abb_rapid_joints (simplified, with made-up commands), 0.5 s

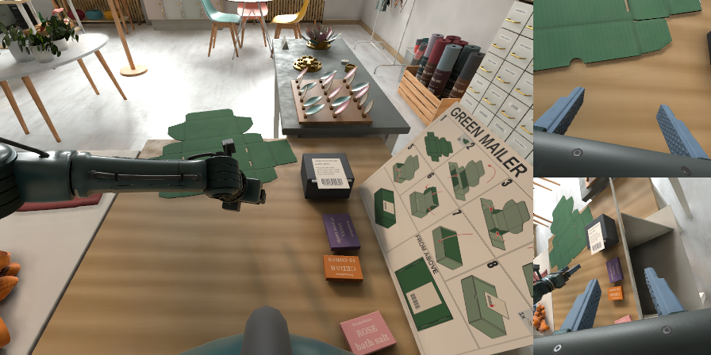R joints 60 110 -54 115 126 -55 10, 392 -414 295, 56 42 -72, 1 -87 -50, 56. L joints 80 25 -104 95 44 -61 76, 553 60 51, 55 -8 -83, -17 -99 -1, 91. Torso joints 415. Base. Head 0 43. Camera 112 0 528, 73 0 -68, 0 -100 0
T_ROB_R: MoveAbsJ [60.3,109.9,-54.1,115.0,126.0,-54.7,10.2], v10, fine, tool0;
T_ROB_R: g_MoveTo 55.6;
T_ROB_L: MoveAbsJ [79.9,25.2,-103.7,94.8,44.4,-61.4,76.3], v10, fine, tool0;
T_ROB_L: g_MoveTo 90.8;
Set_torso [415.4];
Set_base [0.0,0.0,0.0];
Set_head [0.0,43.1];

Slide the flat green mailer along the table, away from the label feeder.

T_ROB_R: MoveAbsJ [60.3,110.0,-54.1,115.0,126.0,-54.8,10.1], v10, fine, tool0;
T_ROB_L: MoveAbsJ [78.9,20.2,-100.7,69.3,48.7,-60.6,78.9], v300, fine, tool0;
T_ROB_L: g_MoveTo 95.8;
Set_base [0.0,-0.2,0.0];
